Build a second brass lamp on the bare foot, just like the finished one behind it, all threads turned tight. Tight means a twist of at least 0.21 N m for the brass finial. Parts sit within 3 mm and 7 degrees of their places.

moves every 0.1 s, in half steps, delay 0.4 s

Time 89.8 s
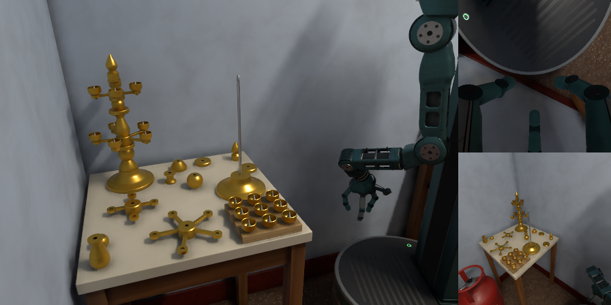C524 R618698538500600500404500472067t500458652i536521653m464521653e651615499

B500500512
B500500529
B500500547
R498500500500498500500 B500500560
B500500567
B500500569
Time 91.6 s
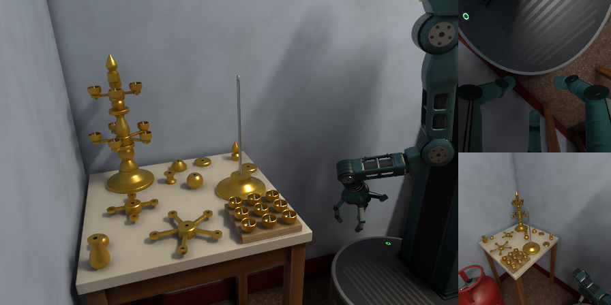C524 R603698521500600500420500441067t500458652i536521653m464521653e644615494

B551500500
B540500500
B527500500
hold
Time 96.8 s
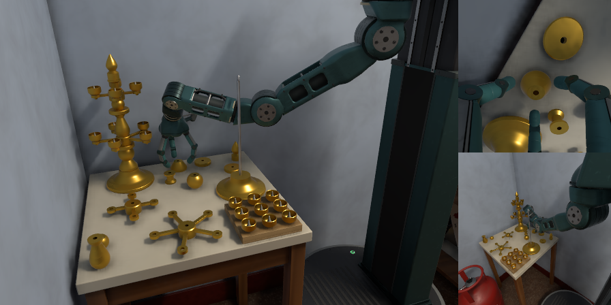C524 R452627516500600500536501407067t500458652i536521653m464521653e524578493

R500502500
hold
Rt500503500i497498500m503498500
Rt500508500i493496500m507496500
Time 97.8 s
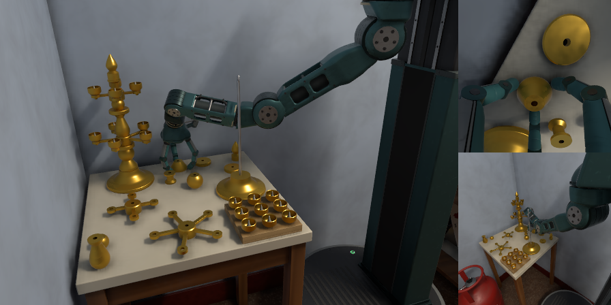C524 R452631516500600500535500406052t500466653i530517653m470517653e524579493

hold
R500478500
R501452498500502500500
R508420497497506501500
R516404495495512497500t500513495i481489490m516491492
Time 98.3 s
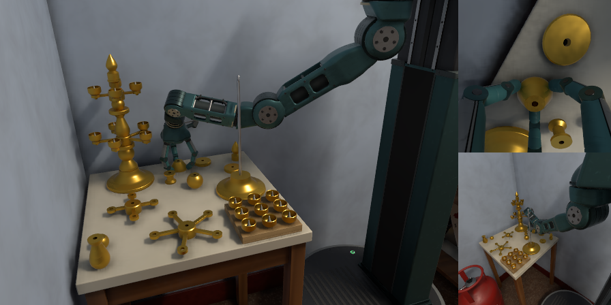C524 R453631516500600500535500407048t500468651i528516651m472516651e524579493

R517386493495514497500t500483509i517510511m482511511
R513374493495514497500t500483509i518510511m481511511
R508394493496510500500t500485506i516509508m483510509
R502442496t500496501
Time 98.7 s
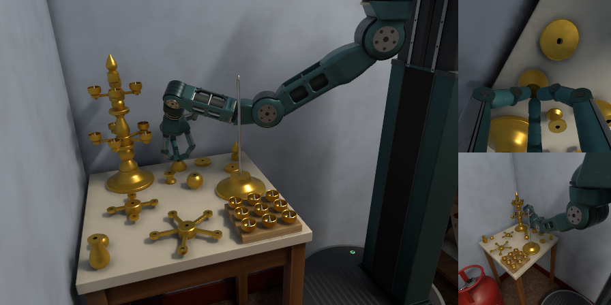C524 R454620516500600499533500406000t500489643i507504641m495503640e523577494

hold
hold
R500500500t500496499i505503500m496502500
Rt500485500i510506500m490506500
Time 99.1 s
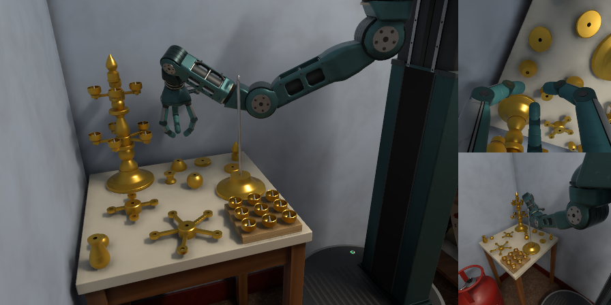C524 R456597514500600496525496403038t500472652i523513652m477513652e519569494

Ri511506500m490506500
Rt500491501i508505500m491505500
hold
hold
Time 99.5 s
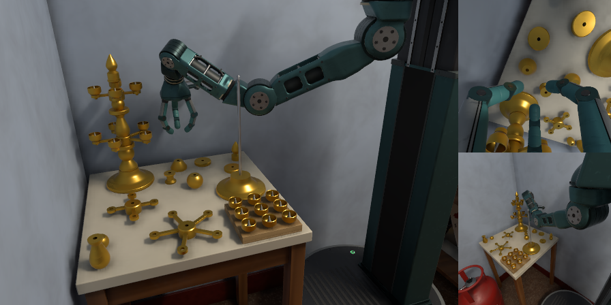C524 R456597514500600496525496403045t500470652i527515652m474515653e518569494

hold
hold
hold
R500496500
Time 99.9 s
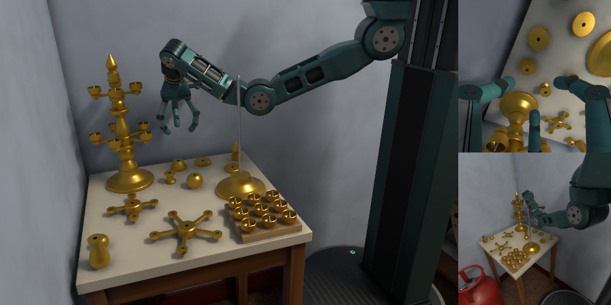C524 R456597514500600496525496403068t500458653i536521652m463521653e518569494

R500482500e500482500
R500464500e500464500
R500450500e500452500
R500448500e498452499
R500450500e498454499
R500458500e500458500
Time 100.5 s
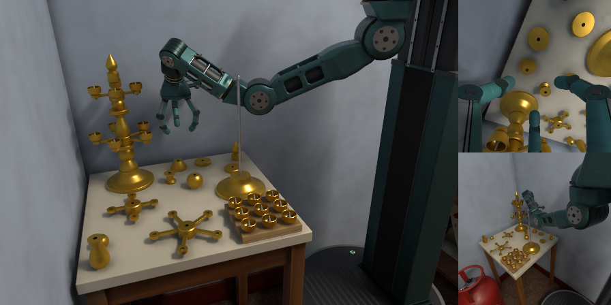C524 R456594514500600496525496403068t500458653i537521652m463521653e518565494

R500470500e504464500
hold
hold
hold
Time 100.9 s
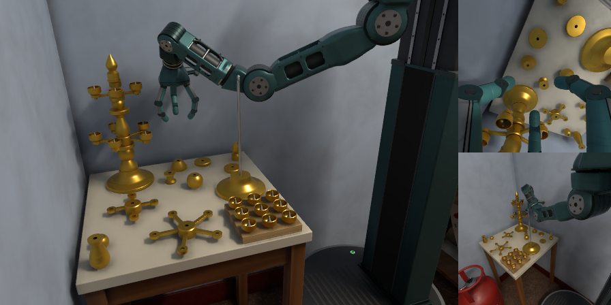C524 R456584514500600496525496403068t500458653i537521652m463521653e518556494

hold
hold
R503518495495504502500m501500500
R504542488487506503500
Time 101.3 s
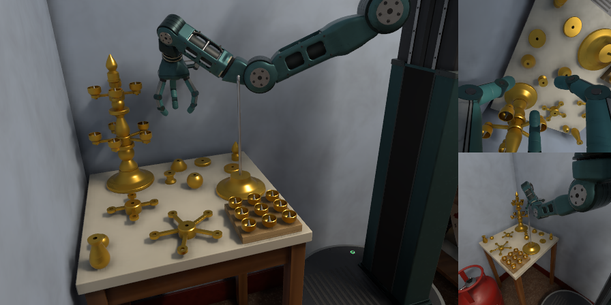C524 R456581514500600496525496403068t500458653i537521652m463521653e518553494

R501574485484506505500
R497594485486502506500
R491610495495496506500
R487612509504490505500
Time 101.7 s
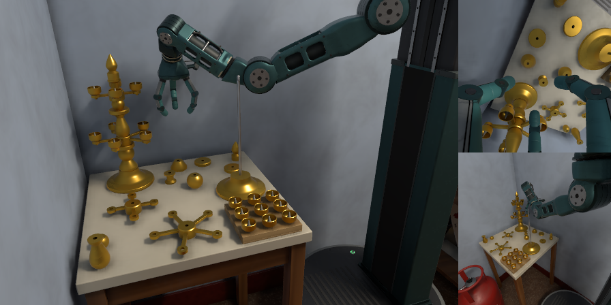C524 R456584514499600494523494403068t500458653i537521652m463521653e520555494

R486602520513486500500
R486584522520484497500
R488560519518484496500
R491536513513488496500
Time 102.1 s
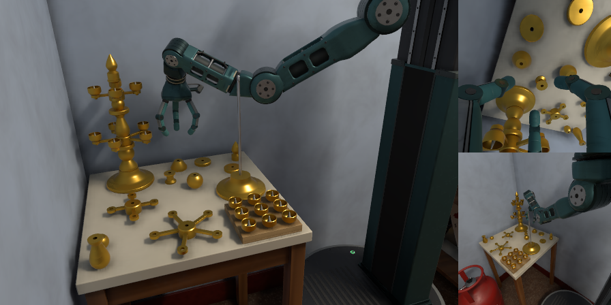C524 R454606512496599487525489404068t500458653i537521652m464521653e525564495

R495516506507494499500
hold
R500500500502500501500
hold
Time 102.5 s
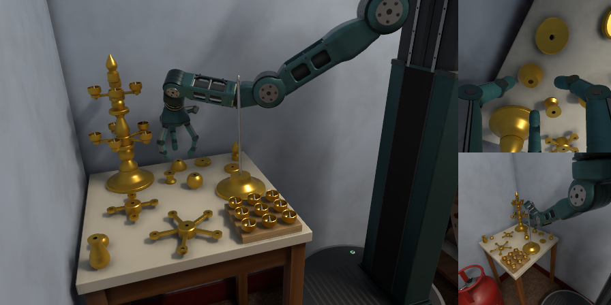C524 R452620516500600498534498406068t500458653i537521652m464521653e524563494

hold
R502514501
R504530502
R504542502
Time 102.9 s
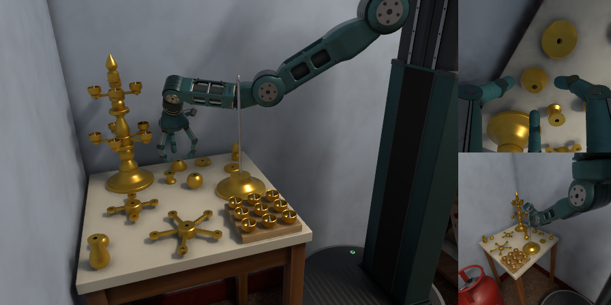C524 R452621516500600500535500406068t500458653i537521652m464521653e524563494

R502540501
R500532500
R500522500
hold
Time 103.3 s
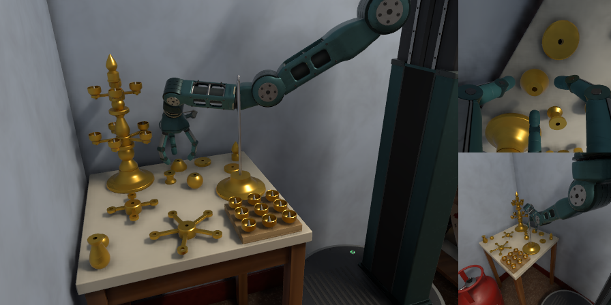C524 R452625517500600500535500407068t500458653i537521652m464521653e524563494

hold
hold
Rt500503500i498499500m503498500
Rt500509500i493496500m507496500
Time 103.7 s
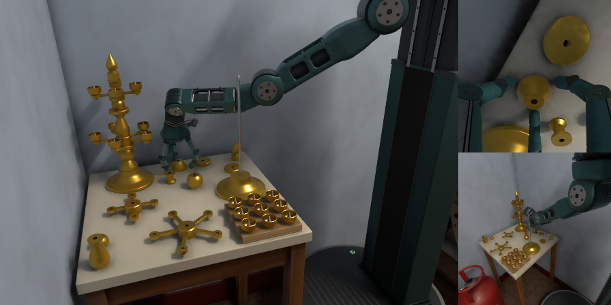C524 R452631517500600500535500406068t500458653i537521652m464521653e523562494

Rt500512500i490494500m511494500
Rt500504500i496498500m503498500
Rt500506498i493496498m508496497
Rt500515494i482489492m519489491
Rt500524489i471483485m529483484
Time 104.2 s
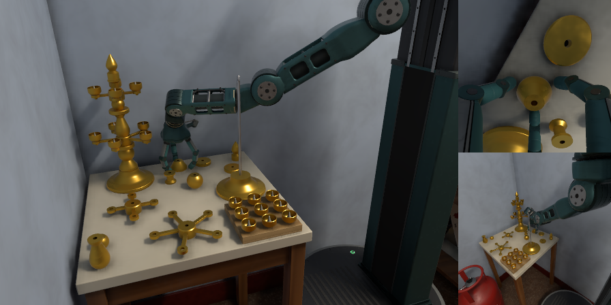C524 R452631517500600500535500406054t500465653i531518652m470517653e524562494

Rt500524489i471483484m529483484
Rt500523490i471483485m528484485
hold
hold
R500496500
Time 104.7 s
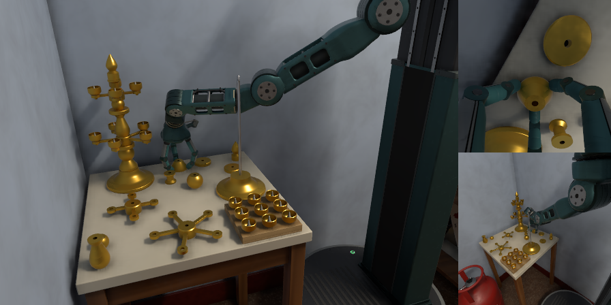C524 R452631517500600500535500406048t500468651i528516651m473516651e524562494

R500482500e499480502
R500466500t500521491i473484486m525485487e499462502
R501456503t500515494i476486488m520488490e502456501
R501456503t500502500i490494496m506496498e504462502
R499452502t500484509i517510510m481511511e502460501
R501458498e500454500
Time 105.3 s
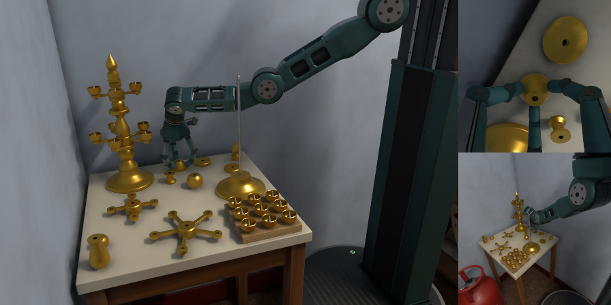C524 R452626516500600500535500407021t500482646i519511648m486508646e523558494

R501512498e496482500
R500528500t500498500e500528500
Ri502501501e504540500
Rt500499500
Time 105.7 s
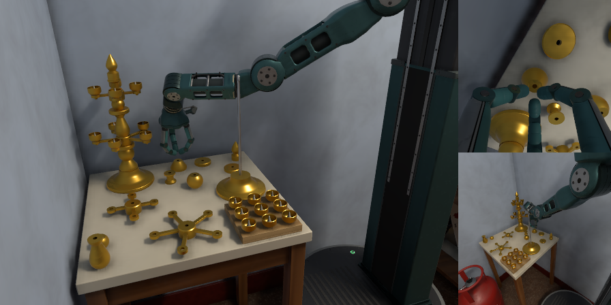C524 R452617517500600500535500406031t500474652i520511650m481511650e524550494

hold
Rt500485500i510506500m490506500
Rt500486500
Ri510506500m490506500
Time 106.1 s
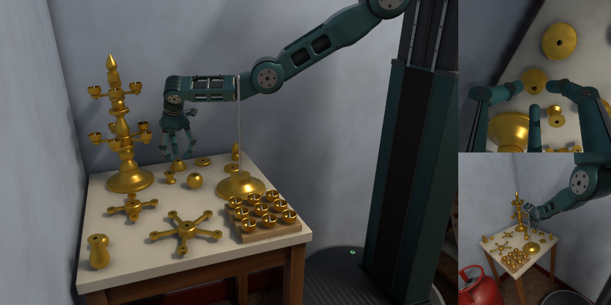C524 R452621517500600500535500406040t500472652i525514652m475514652e524554494

Ri505503500
hold
hold
hold
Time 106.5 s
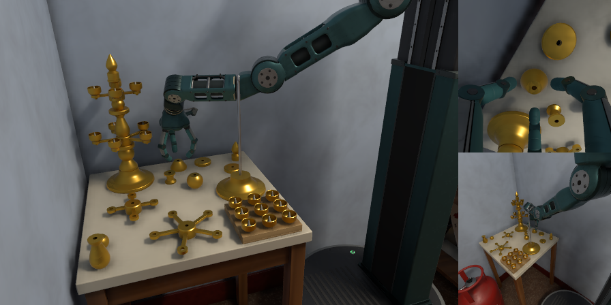C524 R452621517500600500535500406064t500458653i534520652m466520652e524553494

hold
hold
hold
R500502500
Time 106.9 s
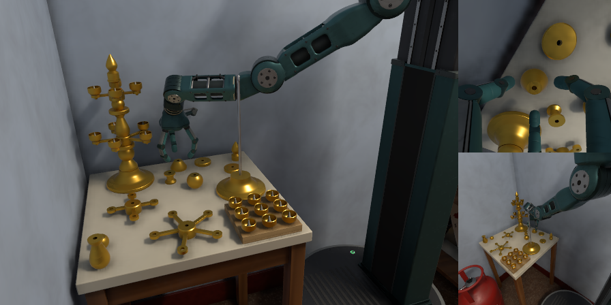C524 R452621517500600500535500406068t500457653i536521652m463521652e524553494

R500512500e500514500
R500528500e500532500
R500540500e500544500
R498540499e500542500
R500528500e500530500
R500512500e500514500
Re500502500
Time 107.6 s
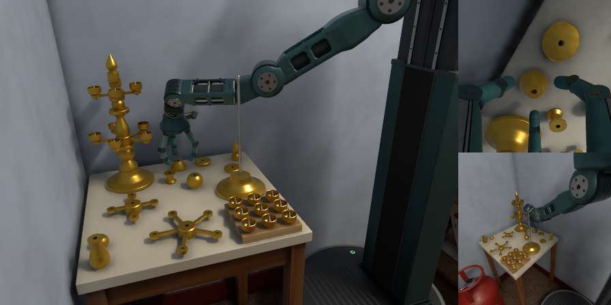C524 R452626517500600500535500406068t500457653i536521652m463521652e524558494

hold
hold
hold
R499482493493502501500t500501500m501500500
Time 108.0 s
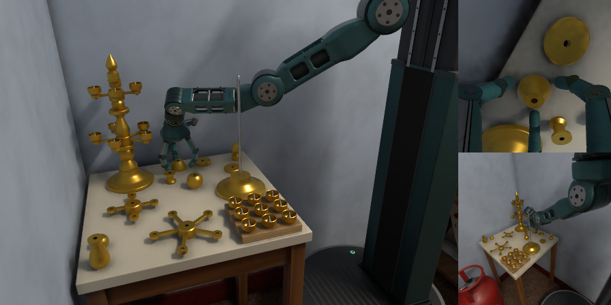C524 R452629517500600500535500406068t500457653i536521652m463521652e524562494

R499464488488504501500
R498458490
R499468497500500500500
R500478504505498498500
R500488509510496498500
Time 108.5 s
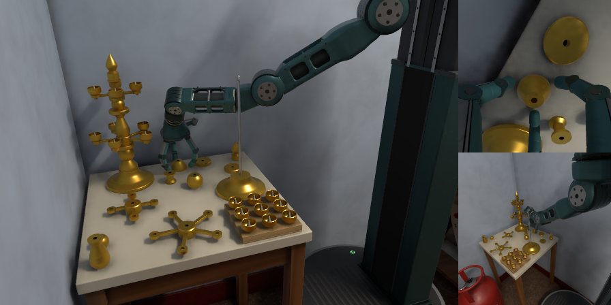C524 R452627516499600497534498406068t500458653i536521652m463521652e524563494

R499494506
hold
hold
R501516503
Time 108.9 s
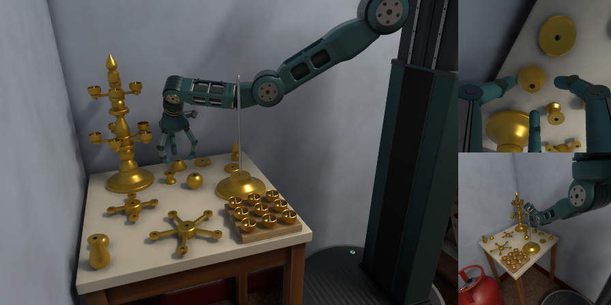C524 R452621516500600498534498406067t500458653i536521652m464521652e524563494

R501532503
R501540503
R500540500
R500532500
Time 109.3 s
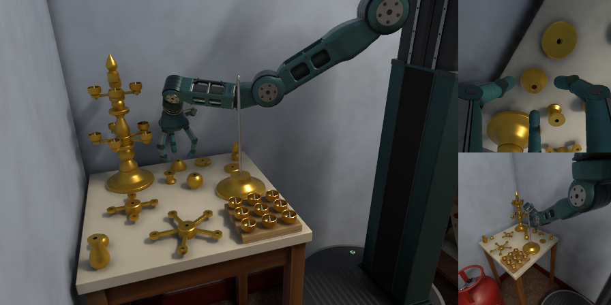C524 R452621517500600500536500407067t500458653i536521652m464521652e524563494

R500522500
R500510500
hold
hold
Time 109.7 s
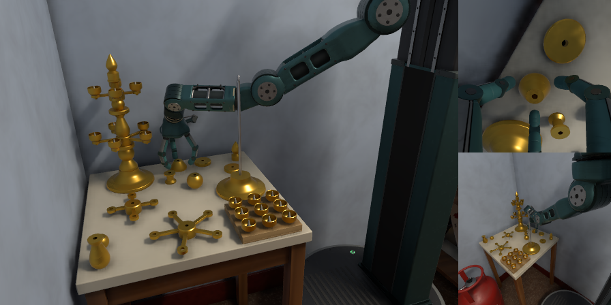C524 R452629517500600500536500407067t500458653i536521652m464521652e523562494

Rt500506500i495497500m505497500
Rt500511500i490494500m509495500
Rt500511500i490494500m510494500
Rt500504499i496497499m504497499
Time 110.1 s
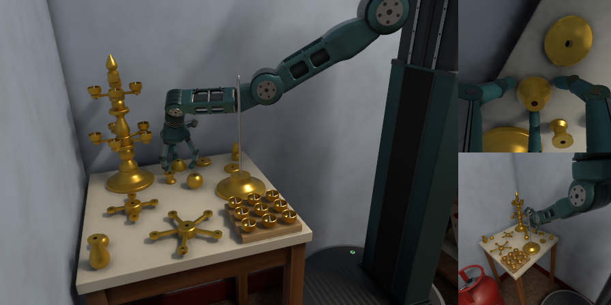C524 R452631517500600500536500407067t500459653i536521652m464521652e523562494

Rt500510496i487493495m513493495
Rt500520492i475486488m524486488
Rt500525489i470483484m530483484
hold
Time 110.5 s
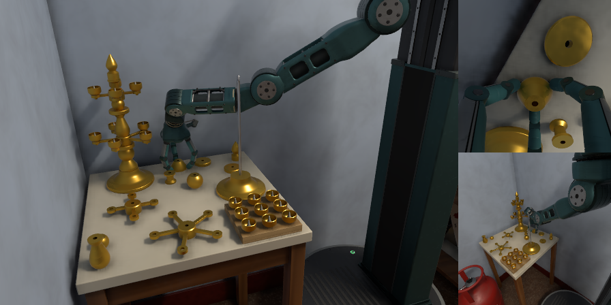C524 R452631517500600500536500407051t500467653i530517653m471517652e523562494

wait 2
R500494500
R500482500e500482500
R500464500e500464500
R500448500e500454500
R502444501e503458499
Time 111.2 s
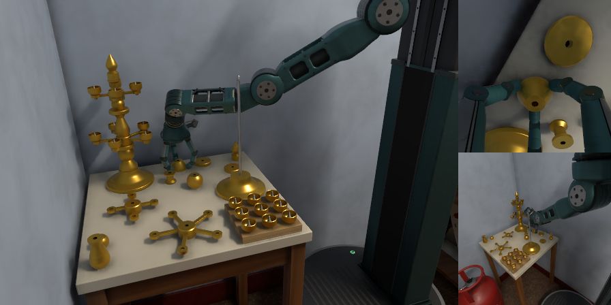C524 R452631517500600500536500407048t500468652i528516652m473516651e523562494

R500446500e503458499
R500456500e500456500
R500472500e498456499
hold
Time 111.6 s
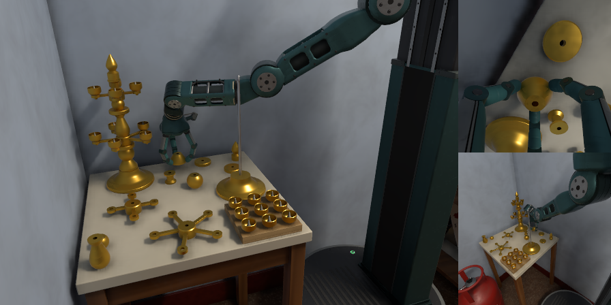C524 R452622517500600500536500407048t500468652i528516652m473516651e524554494

R500498500
hold
hold
hold
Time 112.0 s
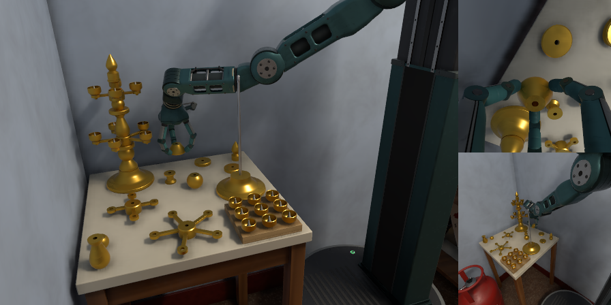C524 R452616517500600500536500407048t500468652i528516652m473516651e523546494

R502474496498504499500
R502448492496508498500
R501414489494512499500
R505390489495514497500
R506372492496516498500
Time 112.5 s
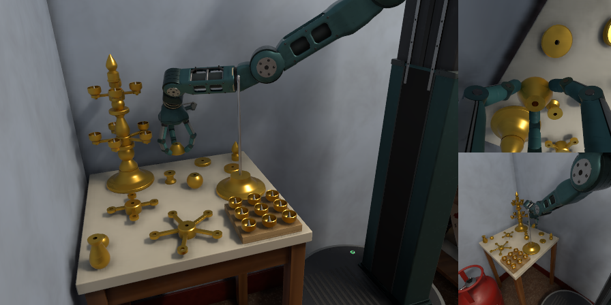C524 R452614517500600499535499406048t500468652i528516652m473516651e523547494

R509368491500516500500
R511368488503516499500
R512374477504516500500
R506390458504512500500i471482484
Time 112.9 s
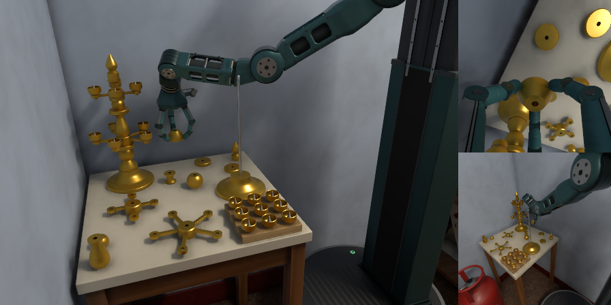C524 R453597515501600496527496404048t500468652i528516652m473516651e522545494

R498412434504508500500i471482484
R487444408503498499500i471482484
R481474387501490498500i471482484
R484506377501480498500i471482484
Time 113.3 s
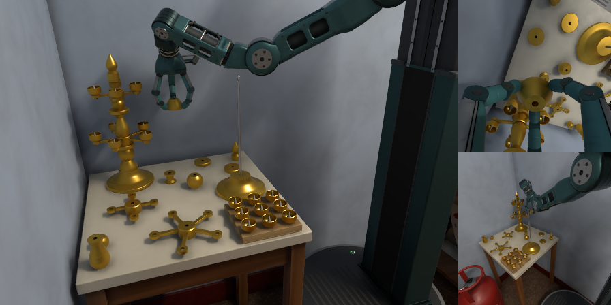C524 R455571511500600498516498401048t500468652i528516652m473516651e518538490

R491530376500472500500i471482484
R499552383500466500500i471482484
R505564390498464499500i471482484
R512574398498460499500i471482484
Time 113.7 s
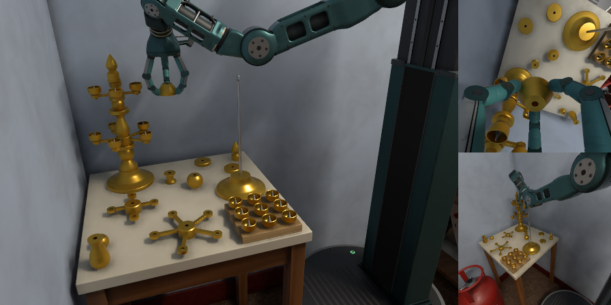C524 R452562488500600500521500402048t500468652i528516652m473516651e515531478

R516580403498456499500i471482484
R521584405500454500500i472482484
R525586407499452502500i472482484
R531588413497448501500i472481484
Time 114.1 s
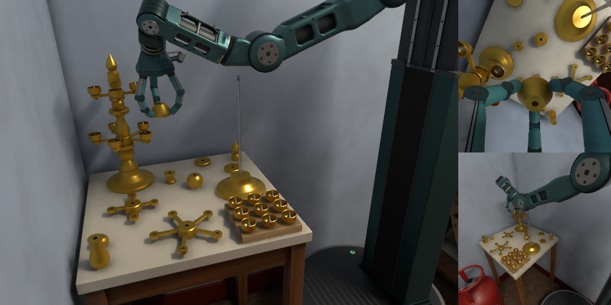C524 R452573468501600500542500409048t500468652i528516652m473516651e520537466

R536590417498446499500i472482484
R538590421498444499500i472481484
R541592424500444500500i472481484
R537584436499448502500i472481484
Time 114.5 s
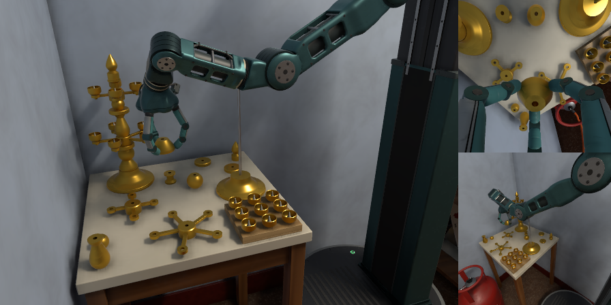C524 R457593446501600500573499432048t500468652i528516651m473516651e529547459

R533572449497454501500i472481484
R524552467498464499500i472481484
R515534483500476500500i472481484
R506516492499488502500i472481484
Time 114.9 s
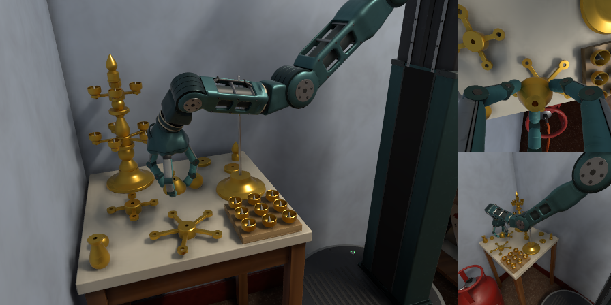C524 R465612430502600501594499465048t500468652i528516651m473516651e539556456

Ri472481484
Ri472481484
Ri472481484
Ri472481484
